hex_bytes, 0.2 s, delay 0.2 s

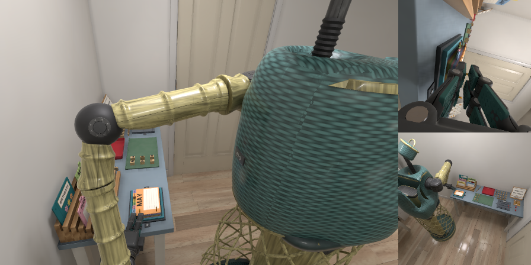R -195 742 553, -5 8 100, 3 -100 8, 8. Base. Camera 1596, 4 50 87, 100 -8 0

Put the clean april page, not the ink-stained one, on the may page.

9128556C087F821B7FEB6800800800
